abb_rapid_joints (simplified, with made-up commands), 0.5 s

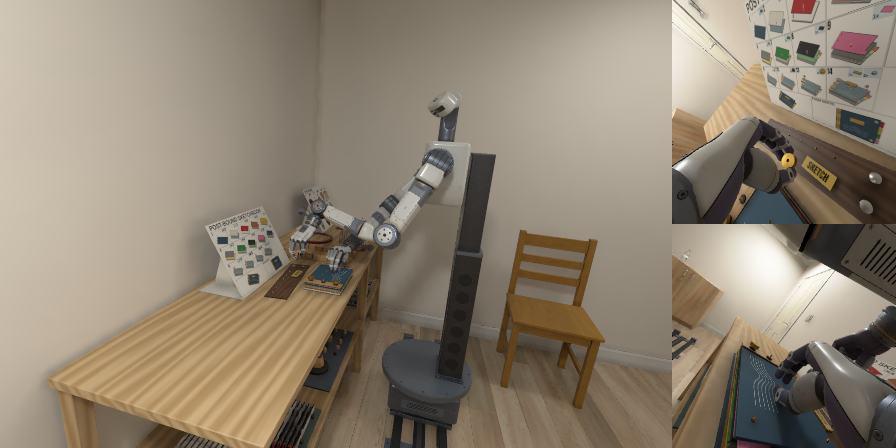R joints 40 -8 -89 50 1 16 40, 431 311 49, 13 66 -74, 14 73 67, 7, tips 16 39 122, 24 61 125, 7 61 125, -10 40 66, -21 39 59. L joints 24 18 -14 85 -13 -94 71, 586 357 102, 1 0 -100, -42 -91 0, 16, tips 15 -30 125, 25 -61 126, 6 -60 125, -10 -42 56, -22 -41 51. Torso joints 798. Base. Camera 41 1584 590, 29 -92 -25, -95 -31 5
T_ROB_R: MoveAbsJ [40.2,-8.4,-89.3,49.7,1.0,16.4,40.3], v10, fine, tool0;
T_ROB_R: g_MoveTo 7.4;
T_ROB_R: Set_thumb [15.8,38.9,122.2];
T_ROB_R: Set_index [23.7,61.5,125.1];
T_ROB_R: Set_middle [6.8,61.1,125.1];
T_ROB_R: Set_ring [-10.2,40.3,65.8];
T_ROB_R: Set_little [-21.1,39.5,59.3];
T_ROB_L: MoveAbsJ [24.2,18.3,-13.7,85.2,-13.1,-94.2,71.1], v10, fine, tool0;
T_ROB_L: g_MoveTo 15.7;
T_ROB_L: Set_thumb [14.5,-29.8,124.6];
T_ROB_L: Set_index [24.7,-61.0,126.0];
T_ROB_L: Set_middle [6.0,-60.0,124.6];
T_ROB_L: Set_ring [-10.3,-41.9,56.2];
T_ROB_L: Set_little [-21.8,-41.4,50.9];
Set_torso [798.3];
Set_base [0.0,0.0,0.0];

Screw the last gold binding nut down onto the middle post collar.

T_ROB_R: MoveAbsJ [39.6,-9.4,-89.4,46.5,0.7,17.5,39.8], v30, fine, tool0;
T_ROB_R: g_MoveTo 43.4;
T_ROB_R: Set_thumb [13.7,2.7,125.1];
T_ROB_R: Set_index [23.7,61.5,125.0];
T_ROB_R: Set_middle [6.8,61.0,125.1];
T_ROB_R: Set_ring [-10.3,40.2,65.8];
T_ROB_R: Set_little [-21.0,39.6,58.9];
T_ROB_L: MoveAbsJ [16.5,11.6,4.2,92.1,-29.2,-115.2,91.0], v300, fine, tool0;
T_ROB_L: g_MoveTo 0.9;
T_ROB_L: Set_thumb [17.7,-50.8,118.6];
T_ROB_L: Set_index [21.6,-48.7,122.1];
T_ROB_L: Set_middle [6.0,-53.5,121.7];
T_ROB_L: Set_ring [-10.4,-42.5,55.6];
T_ROB_L: Set_little [-21.3,-41.1,51.2];
Set_base [-0.2,0.1,0.0];
